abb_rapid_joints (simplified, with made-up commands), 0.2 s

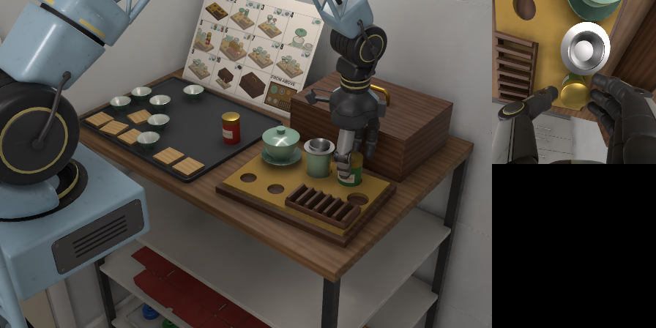R joints 3 47 -4 104 10 27 -38, 726 -58 88, 5 2 -100, 92 39 5, 59, tips 0 -42 176, 30 40 178, 0 40 178, -30 39 178. Torso joints 633. Base. Camera -198 -745 838, 56 62 -56, 73 -68 -3
MoveAbsJ [2.5,46.6,-4.2,104.0,10.4,27.2,-37.5], v10, fine, tool0;
g_MoveTo 59.2;
Set_thumb [0.0,-42.0,176.0];
Set_index [30.3,39.6,177.8];
Set_middle [0.0,40.5,177.9];
Set_ring [-30.3,39.3,178.1];
Set_torso [632.6];
Set_base [0.0,0.0,0.0];

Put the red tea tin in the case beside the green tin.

MoveAbsJ [2.5,46.3,-4.2,104.3,10.4,27.2,-37.6], v10, fine, tool0;
g_MoveTo 59.4;
Set_thumb [0.0,-43.2,176.0];
Set_index [30.3,39.1,177.8];
Set_middle [0.0,40.2,177.6];
Set_ring [-30.3,39.7,178.1];
Set_base [0.3,0.0,0.0];
